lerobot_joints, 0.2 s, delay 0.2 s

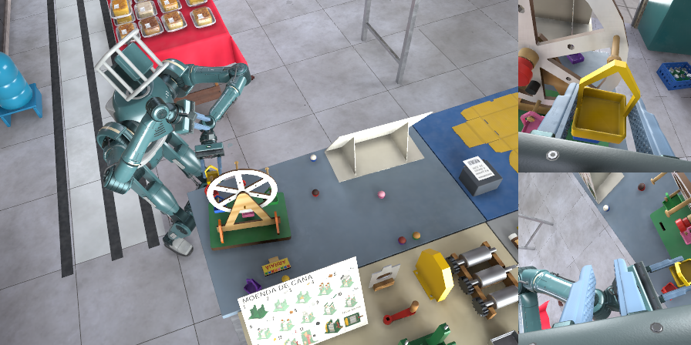R joints 118 42 -64 89 -67 91 48, 451 -125 530, 38 56 -73, 33 -82 -46, 22. L joints 97 16 -93 110 -139 40 65, 450 -166 281, 48 -77 -42, -85 -53 1, 52. Torso joints 334. Base. Camera 1179 -966 1631, -33 51 -79, 90 43 -9
{"right_j1.pos": 118.3, "right_j2.pos": 42.1, "right_j3.pos": -63.7, "right_j4.pos": 88.6, "right_j5.pos": -67.2, "right_j6.pos": 90.5, "right_j7.pos": 48.0, "right_grip.pos": 20, "left_j1.pos": 97.4, "left_j2.pos": 15.9, "left_j3.pos": -93.4, "left_j4.pos": 110.3, "left_j5.pos": -138.6, "left_j6.pos": 40.5, "left_j7.pos": 64.6, "left_grip.pos": 47, "t1.pos": 333.6, "forward.pos": 0.0, "left.pos": 0.0, "turn_left.pos": 0.0}

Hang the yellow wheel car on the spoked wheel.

{"right_j1.pos": 118.3, "right_j2.pos": 42.1, "right_j3.pos": -63.7, "right_j4.pos": 88.6, "right_j5.pos": -67.2, "right_j6.pos": 90.5, "right_j7.pos": 48.0, "right_grip.pos": 20, "left_j1.pos": 95.4, "left_j2.pos": 14.2, "left_j3.pos": -93.2, "left_j4.pos": 108.4, "left_j5.pos": -141.6, "left_j6.pos": 40.5, "left_j7.pos": 65.0, "left_grip.pos": 44, "t1.pos": 333.7, "forward.pos": 0.0, "left.pos": 0.0, "turn_left.pos": 0.0}
